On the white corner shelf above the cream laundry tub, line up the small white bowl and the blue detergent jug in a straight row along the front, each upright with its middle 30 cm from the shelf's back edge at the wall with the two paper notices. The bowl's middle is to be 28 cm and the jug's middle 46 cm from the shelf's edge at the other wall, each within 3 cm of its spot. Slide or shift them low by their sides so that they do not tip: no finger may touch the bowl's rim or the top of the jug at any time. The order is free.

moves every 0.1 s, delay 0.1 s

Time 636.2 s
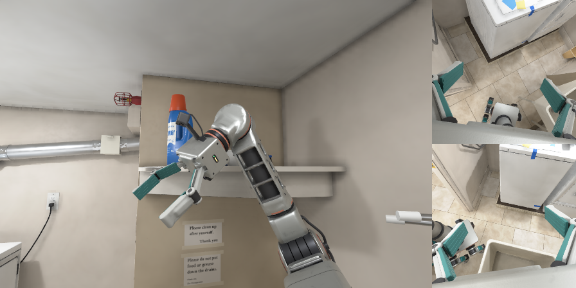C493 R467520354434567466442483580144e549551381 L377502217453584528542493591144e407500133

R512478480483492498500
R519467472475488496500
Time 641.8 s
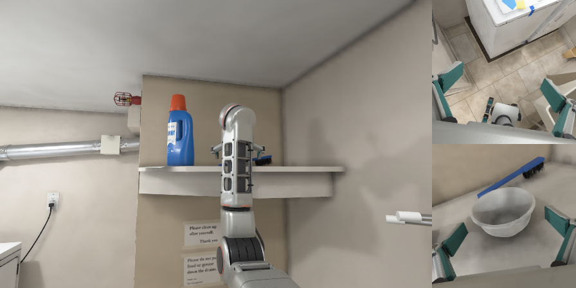C493 R521491457511531595599500489144e513554381 L377502217453584528542493591144e407500133

R502510519
R501505513
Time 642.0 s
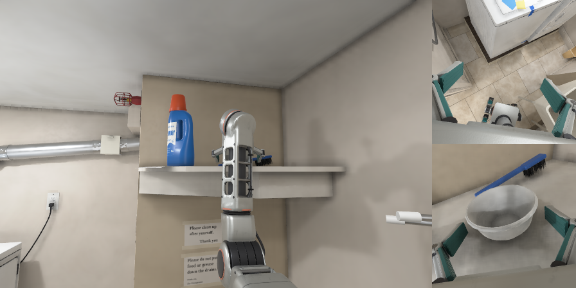C493 R522493460511531594599500489144e514555381 L377502217453584528542493591144e407500133

R500502507
hold
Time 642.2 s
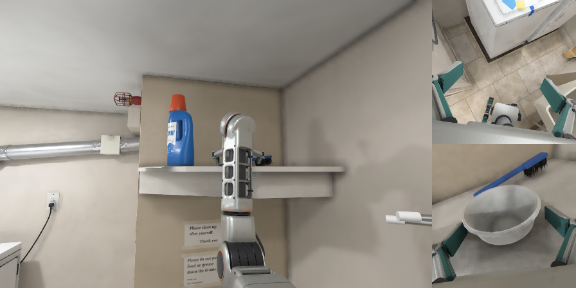C493 R522494462511531594599500489144e513555381 L377502217453584528542493591144e407500133

hold
hold
hold
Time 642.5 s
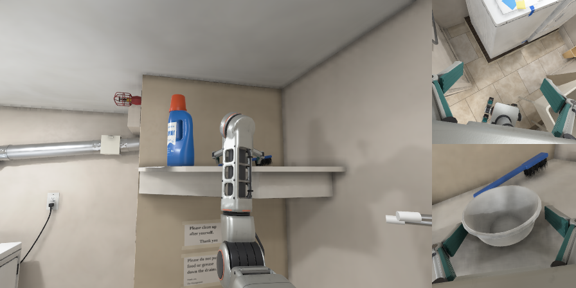C493 R522494462511531594599500489144e513556381 L377502217453584528542493591144e407500133

R500500500500500500460
R500500500500500500460
R500500500500500500460
